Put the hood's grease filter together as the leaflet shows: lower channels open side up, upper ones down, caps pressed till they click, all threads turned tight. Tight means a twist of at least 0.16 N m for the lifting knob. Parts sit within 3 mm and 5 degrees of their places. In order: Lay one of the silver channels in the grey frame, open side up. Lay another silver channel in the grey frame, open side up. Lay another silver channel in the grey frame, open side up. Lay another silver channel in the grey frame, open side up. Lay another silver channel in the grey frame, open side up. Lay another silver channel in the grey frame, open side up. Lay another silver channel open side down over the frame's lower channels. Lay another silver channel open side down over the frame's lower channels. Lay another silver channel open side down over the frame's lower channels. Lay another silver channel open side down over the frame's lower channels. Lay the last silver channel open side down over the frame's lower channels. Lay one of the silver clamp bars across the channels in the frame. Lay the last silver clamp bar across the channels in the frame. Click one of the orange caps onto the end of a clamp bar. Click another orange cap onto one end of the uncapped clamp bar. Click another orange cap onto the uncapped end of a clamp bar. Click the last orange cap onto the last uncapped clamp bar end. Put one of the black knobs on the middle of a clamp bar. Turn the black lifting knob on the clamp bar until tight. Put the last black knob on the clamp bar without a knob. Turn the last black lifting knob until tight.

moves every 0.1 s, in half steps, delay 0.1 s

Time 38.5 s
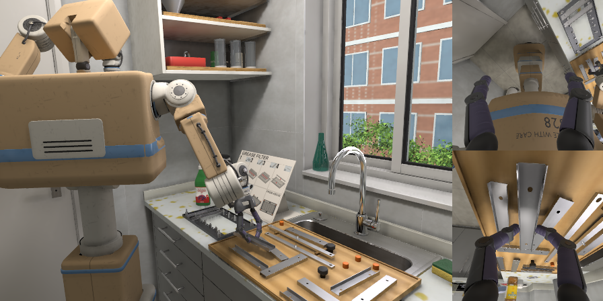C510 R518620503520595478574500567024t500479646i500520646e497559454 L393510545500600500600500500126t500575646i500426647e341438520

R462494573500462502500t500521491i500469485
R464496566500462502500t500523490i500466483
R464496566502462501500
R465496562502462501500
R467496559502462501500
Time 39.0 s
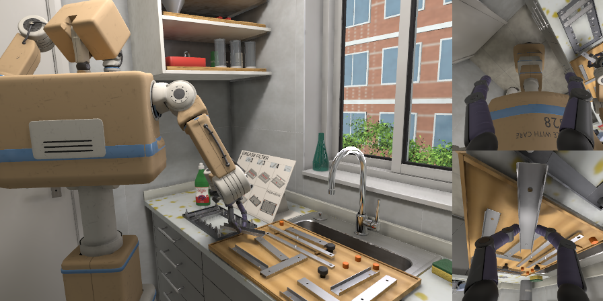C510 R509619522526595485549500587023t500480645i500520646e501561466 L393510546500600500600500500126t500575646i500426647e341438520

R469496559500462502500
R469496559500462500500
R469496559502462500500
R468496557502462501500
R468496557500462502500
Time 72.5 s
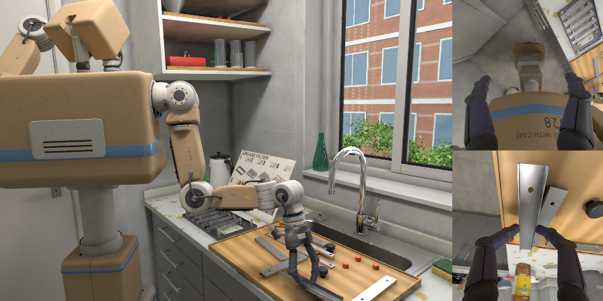C510 R549619435517595474575505566024t500479646i500520646e475568462 L393510545500600500600500500126t500575646i500426647e341438520

R483496613497466507500t500521491i500469485
R478496614499464504500t500523490i500466483
R471496614499464504500
R467494613501462504500
R462494608503462503500
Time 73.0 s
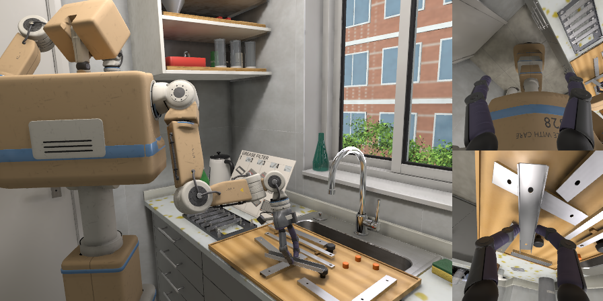C510 R545619465519595475551512585023t500480645i500520646e474566453 L393510546500600500600500500126t500575646i500426647e341438520

R457494605505462503500
R453496604504460501500e516496498
R448496601506460501500e518496500
R444496602508460500500
R442496602508460500500
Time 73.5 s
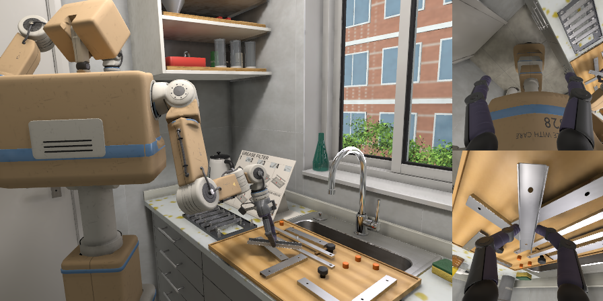C510 R534619492525596484519511597023t500480645i500520646e478564450 L393510546500600500600500500126t500575646i500426647e341438520

R443496600506460501500
R445496599506460501500
R443496600508460500500
R442496602508460500500
R441496600506460501500
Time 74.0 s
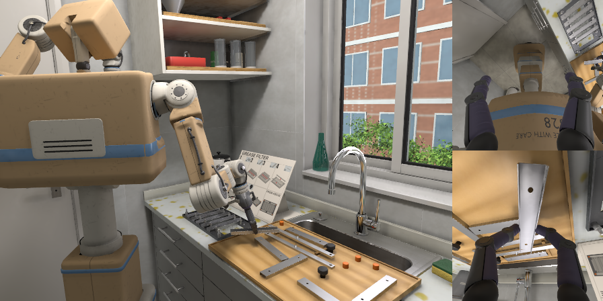C510 R519619518528596498485507599023t500480645i500520646e486564455 L393510546500600500600500500126t500575646i500426647e341438520

R439496601506462501500
R440498594506464501500
R441502588508464500500
R448510576509468502500
R464518549505478503500
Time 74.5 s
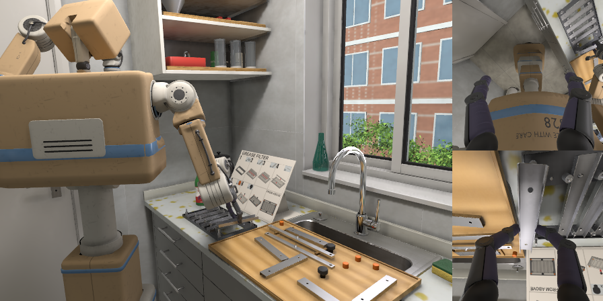C510 R504620543527596511453503588023t500480645i500520646e489567469 L393510546500600500600500500126t500575646i500426647e341438520

R479524525504488501500
R492516508
R498506500502498500500
R500498498
hold
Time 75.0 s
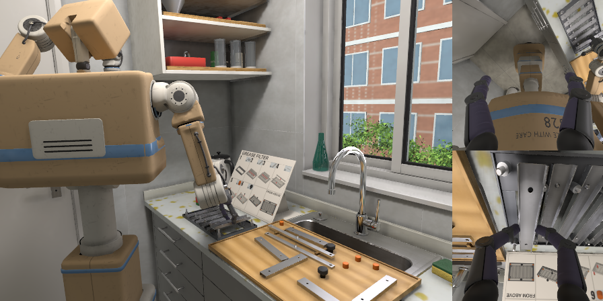C510 R500624551525596516445500583023t500480645i500520646e485568473 L393510545500600500600500500126t500575646i500426647e341438520

hold
R500500498
R499506496501498498500
R499508496501496498500
R499508496
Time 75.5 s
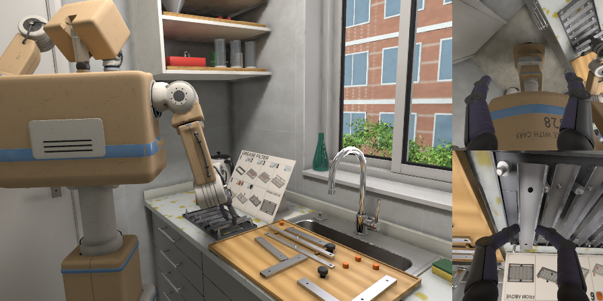C510 R500626550525595517443500583023t500480645i500520646e485568473 L393510546500600500600500500126t500575646i500426647e341438520

R500508498
R498508499
R498508499
R498508499
R500508498
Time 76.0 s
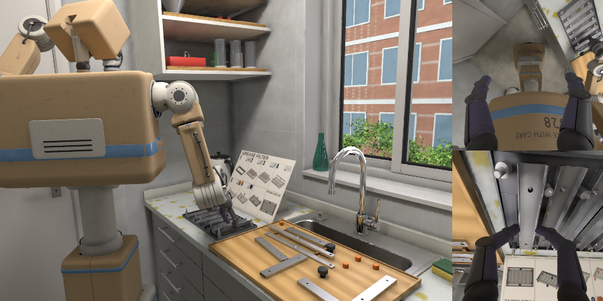C510 R500629550525595518443500582023t500480645i500520646e484568473 L393510546500600500600500500126t500575646i500426647e341438520

R500508498
R498508499
R498508499
hold
R498496499
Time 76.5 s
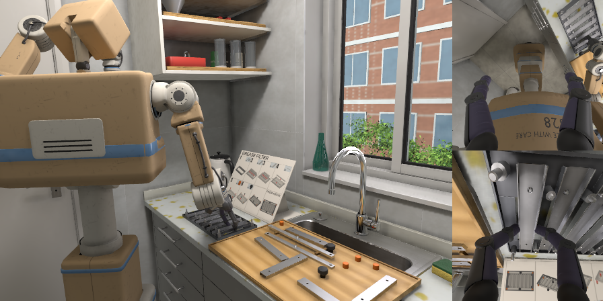C510 R500631550525595518443500582023t500479645i500519646e483569473 L393510545500600500600500500126t500575646i500426647e341438520

hold
hold
hold
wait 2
Rt500515495i500479492
Rt500503499i500496499
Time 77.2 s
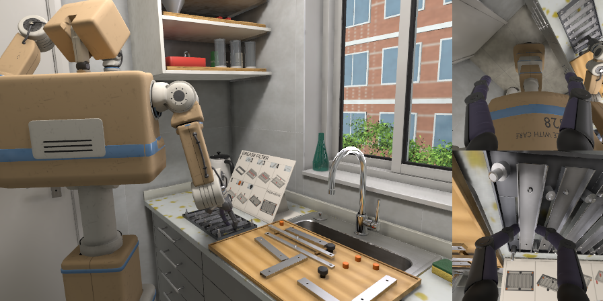C510 R500631550525595518443500582023t500479645i500519646e483569473 L393510546500600500600500500126t500575646i500426647e341438520

Rt500498500i500502500
Rt500498500i500503500
hold
hold
R499490496t500501499
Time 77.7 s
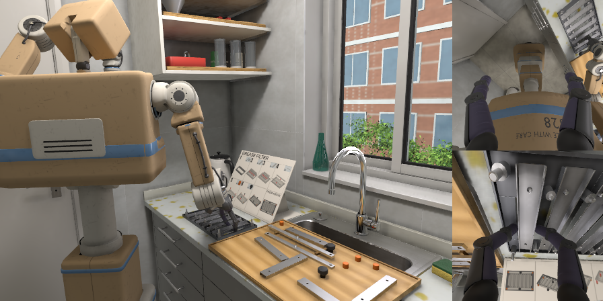C510 R500631550525595518443500582028t500476646i500520645e483569473 L393510546500600500600500500126t500575646i500426647e341438520

R499474496
R504458491500506500500
R513446476500516500500i500502500
R523450460500528500500t500499501i500502501
R528466452500536500500
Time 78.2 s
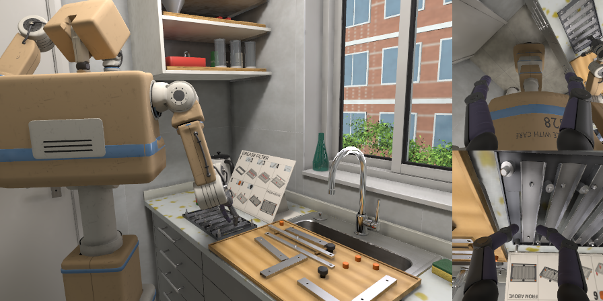C510 R501624548526595517447500585029t500477645i500522646e486568471 L393510546500600500600500500126t500575646i500426647e341438520

R528482454500540500500
R527492457498540500500
R525496459498540499500
R522498462500540498500
R522498464500540500500
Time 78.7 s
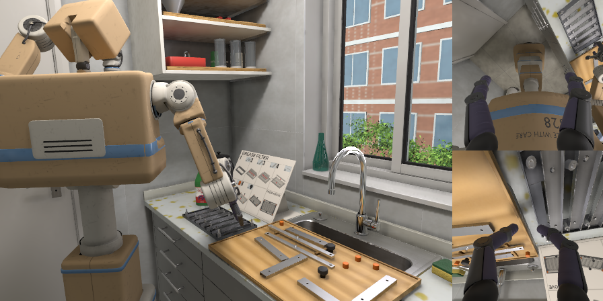C510 R509620537530595507478500598032t500476646i500524647e492565466 L393510546500600500600500500126t500575646i500426647e341438520

R522498464500540500500
R520496464500540500500
R521496466500540500500
R521496466500540500500
R521498466498540500500
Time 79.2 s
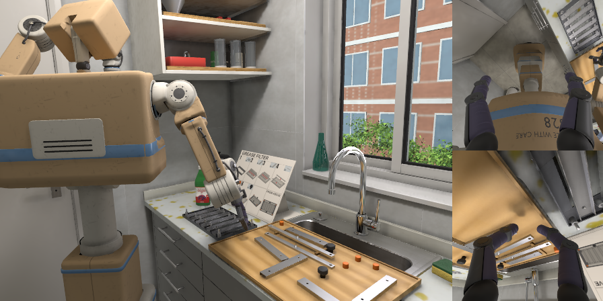C510 R515620528530595497514499599032t500476646i500524647e494563464 L393510546500600500600500500126t500575646i500426647e341438520

R521496466498540500500
R521496466500540500500
R522496464500540498500
R520498464500538498500
R522498464500538500500
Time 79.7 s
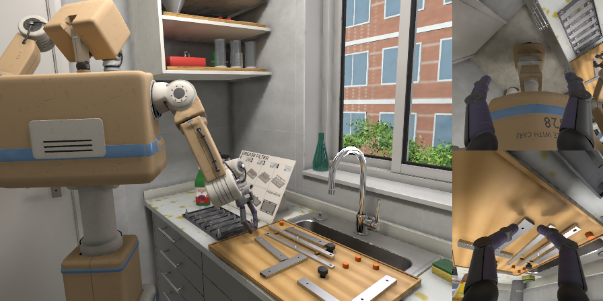C510 R521620519526595486548500588032t500476646i500524647e495563463 L393510546500600500600500500126t500575646i500426647e341438520

R522498464500540500500
R524496463500540500500
R523496460498540500500
R526498455498540500500
R528500454500538498500
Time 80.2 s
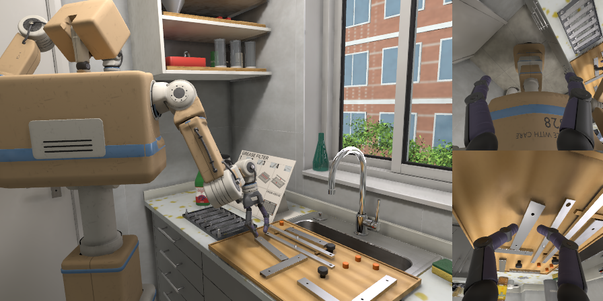C510 R527620510519596478576500565032t500476646i500524647e494563462 L393510546500600500600500500126t500575646i500426647e341438520

R528504454500536498500
R524510462500530500500
R516512472500520500500
R507506486
R501500496
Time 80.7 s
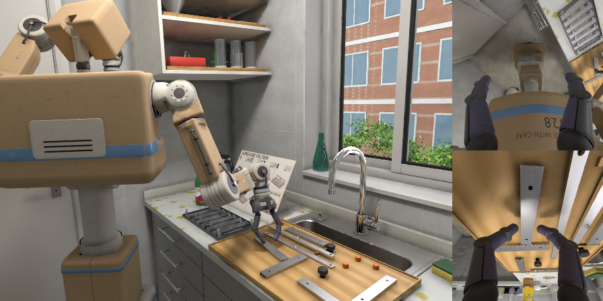C510 R533622500512596473591501541032t500476646i500524647e492564462 L393510546500600500600500500126t500575646i500426647e341438520

hold
hold
R498510499
R498522499
R496524499
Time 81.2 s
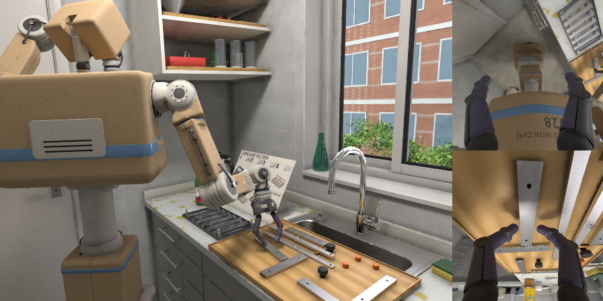C510 R534624499512596473591500541032t500476646i500524647e492564462 L393510546500600500600500500126t500575646i500426647e341438520

R498520499
R498512499
R498506499
hold
hold
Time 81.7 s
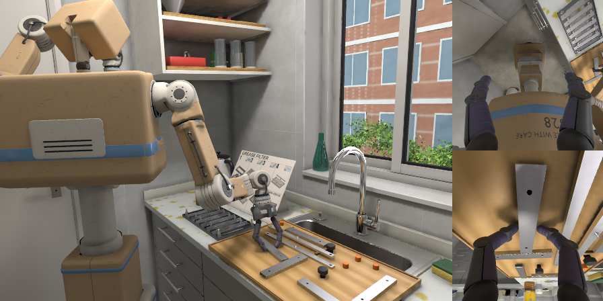C510 R534628500512596473591500541032t500476646i500524647e488566465 L393510546500600500600500500126t500575646i500426647e341438520

Rt500505500i500495500
hold
Rt500506500i500495500
Rt500505498i500494498
Rt500514494i500480492
Rt500521490i500468485
R500494498t500519492i500471487
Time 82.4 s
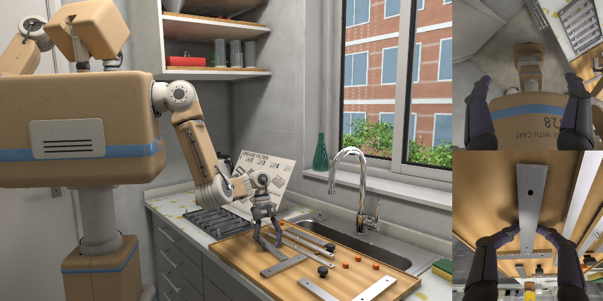C510 R534628500512596473591500541024t500480646i500521646e488566465 L393510546500600500600500500126t500575646i500426647e341438520

R498480499500498498500t500513495i500479492
R495462503500494498500t500509497i500483494
R484452520501482498500
R470454540501470498500t500511496i500482493e535482490
R457468560501462498500t500514495i500478492e532488505
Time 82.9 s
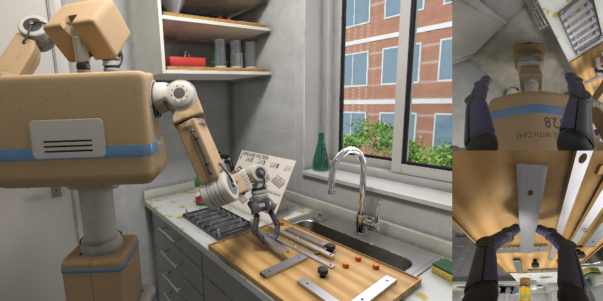C510 R532622503516595475587498549025t500480646i500521646e492564461 L393510545500600500600500500126t500575646i500426647e341438520

R451484569502460500500t500517493i500475489e522496522
R448492576502460500500t500519492i500472487
R447494578502460500500t500521491i500469485
R447496578502460500500t500523490i500466483
R448496574500460502500t500523489
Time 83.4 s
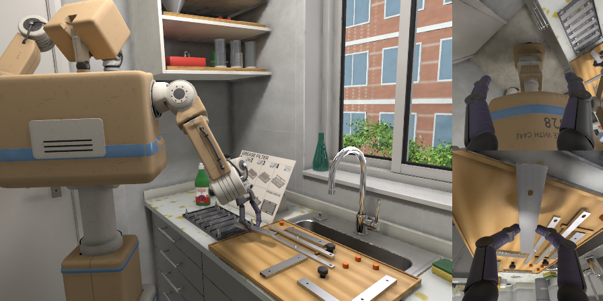C510 R520619521525595482565497576024t500480645i500520646e498562466 L393510546500600500600500500126t500575646i500426647e341438520

R448496574500460502500
R446496576500462502500
R446496576502462500500
R444496577500460500500
R446496574500460502500
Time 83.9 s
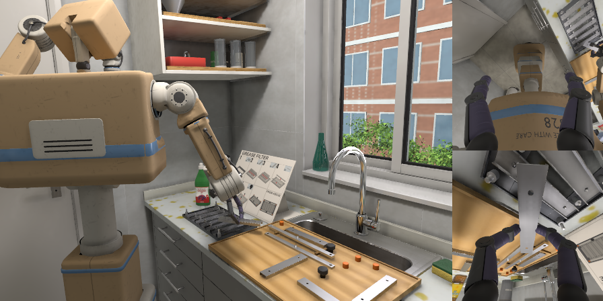C510 R507619541530595491535497594023t500481645i500520646e497564479 L393510546500600500600500500126t500575646i500426647e341438520

R446494574500460502500
R446496574500460502500
R447496572500460502500
R445496573500460502500
R445494571502462500500
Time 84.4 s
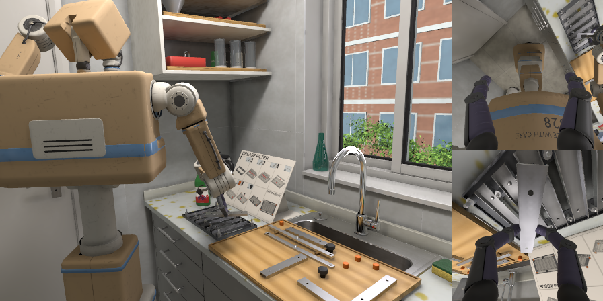C510 R493619561531595501500499600023t500481645i500520646e491565494 L393510546500600500600500500126t500575646i500426647e341438520

R445496573500462500500
R446496574500460502500
R444496577500460502500
R444496575500460500500
R447500572500462500500
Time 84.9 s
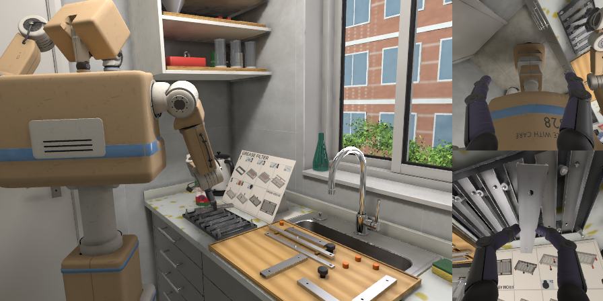C510 R479619582528595511466500594023t500481645i500520646e481563508 L393510546500600500600500500126t500575646i500426647e341438520

R453508562500464502500
R466518541500472502500
R484524518500484502500
R495516503
R498504499502498500500
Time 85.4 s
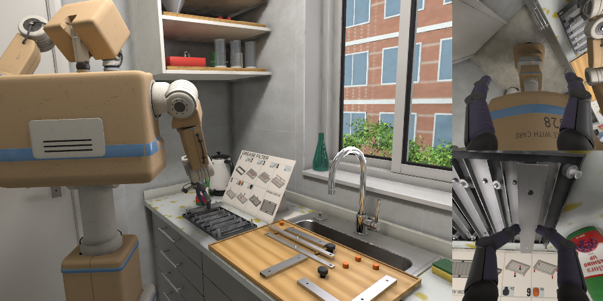C510 R471624593525596516444501583023t500481645i500520646e473559518 L393510546500600500600500500126t500575646i500426647e341438520

hold
hold
hold
hold
R500498498
R501502496
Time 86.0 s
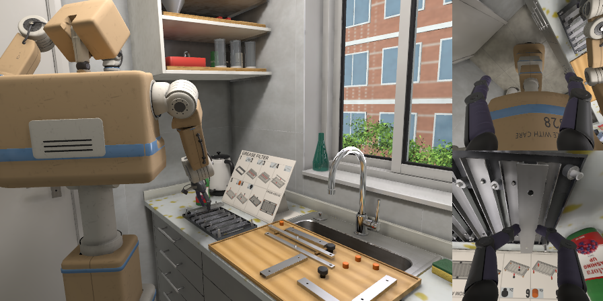C510 R471624593525595517444500583023t500481645i500520646e473560518 L393510546500600500600500500126t500575646i500426647e341438520

R501504496
R501506496
R500508498
R497508497
R497506497
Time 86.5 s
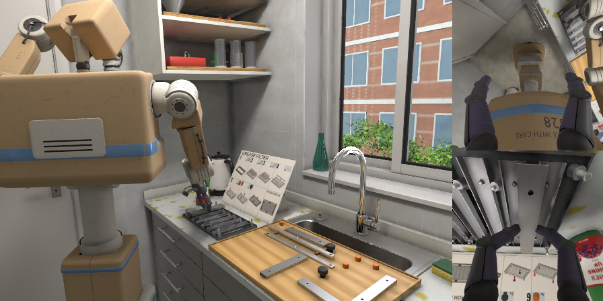C510 R471627593525595517444500583023t500481645i500520646e473560518 L393510546500600500600500500126t500575646i500426647e341438520

R500506498
R500506498
R498506499
hold
hold
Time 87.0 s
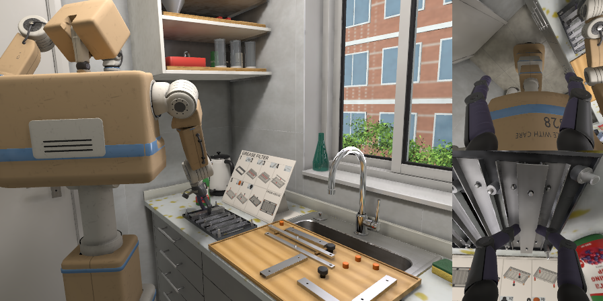C510 R471629593525595517444500583023t500481645i500520646e472559518 L393510546500600500600500500126t500575646i500426647e341438520

R499496496
hold
Rt500512496i500481493
Rt500499500i500499500
Rt500498500i500502500
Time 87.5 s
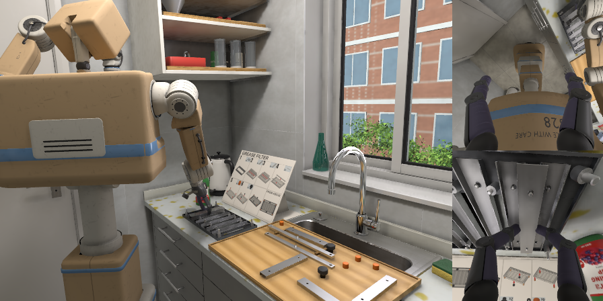C510 R471629593525595517444500583024t500480645i500521646e472560518 L393510546500600500600500500126t500575646i500426647e341438520

Rt500498500i500502500
hold
hold
R500486498
R499470496
R511456485500508500500
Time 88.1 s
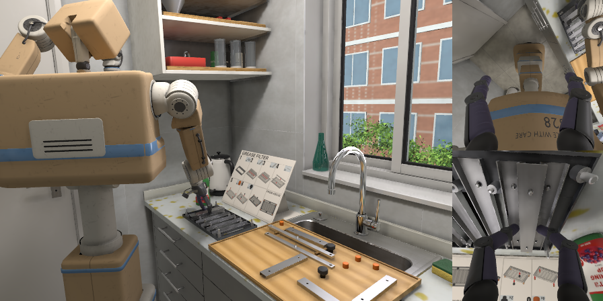C510 R471628593525595517444500583029t500477646i500523646e472560518 L393510546500600500600500500126t500575646i500426647e341438520

R531452468500520500500t500499500
R554460448500530500500i500501500
R569476434500536500500t500498500
R581490423500540500500
R584496421500540500500
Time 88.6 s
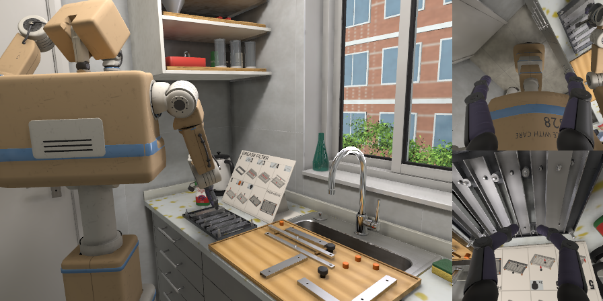C510 R483619582527595512463499593031t500476646i500524646e480563510 L393510546500600500600500500126t500575646i500426647e341438520

R584498421500540498500
R583498423500538498500
R582498427500538498500
R581496425500540500500
R581496425500540500500
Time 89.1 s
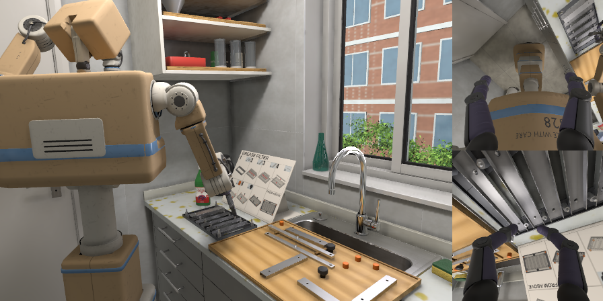C510 R505620563529596502497498600032t500475646i500524646e489566495 L393510546500600500600500500126t500575646i500426647e341438520

R583496425500540498500
R583498427500540498500
R584496429500540498500
R586496430500540498500
R589496432500538498500
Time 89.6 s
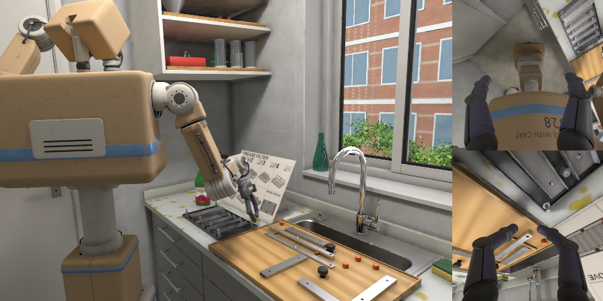C510 R527619544528596492532498595032t500475646i500524646e492566484 L393510546500600500600500500126t500575646i500426647e341438520

R588498438500538500500
R593498439498540500500
R595496443498540500500
R598496446498538499500
R597498450498536499500
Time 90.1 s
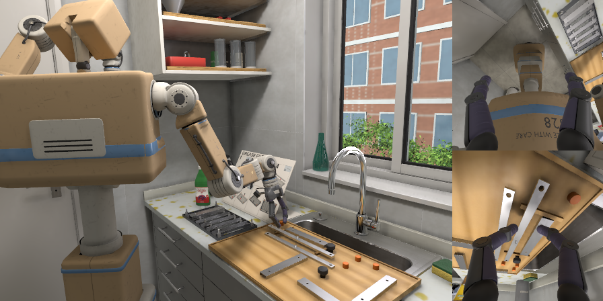C510 R552620528522596483563499578032t500475646i500524646e496564485 L393510546500600500600500500126t500575646i500426647e341438520

R589500459498534499500
R572504467498528499500
R548508478500520498500
R526508488500510498500
hold
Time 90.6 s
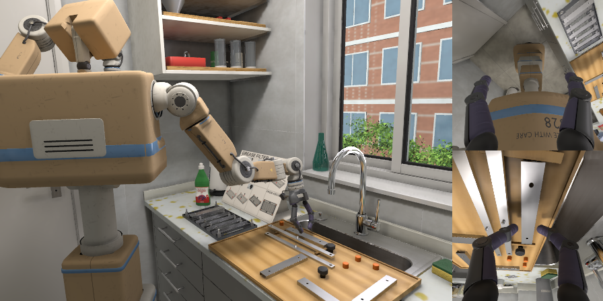C510 R570622519517596477580500560032t500475646i500524646e506558493 L393510546500600500600500500126t500575646i500426647e341438520

hold
R498496499
hold
R496498501
R493500506
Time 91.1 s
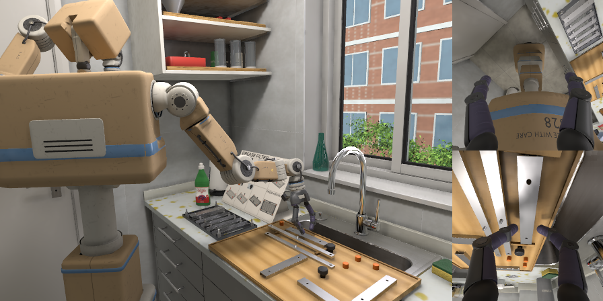C510 R571622519517596476580500560032t500475646i500524646e506557494 L393510546500600500600500500126t500575646i500426647e341438520

R488504511
R485506514
R488506509
R493508504
R496512499
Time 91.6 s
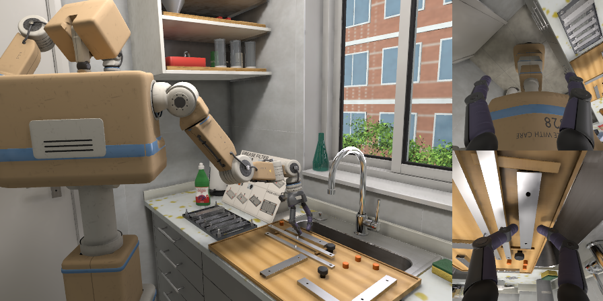C510 R569624522518595476580500560032t500475646i500524646e505557496 L393510546500600500600500500126t500575646i500426647e341438520

R496516499
R496514499
R498508499
R497502497
hold
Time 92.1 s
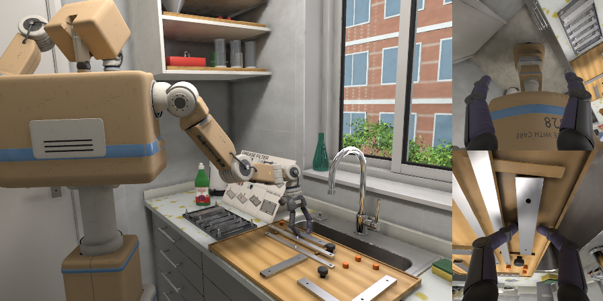C510 R569628522517596476580500560032t500475646i500524646e505557497 L393510546500600500600500500126t500575646i500426647e341438520

Rt500504500i500496500
hold
Rt500504500
Rt500500501i500499500
Rt500509497i500486495
Rt500518493i500473489
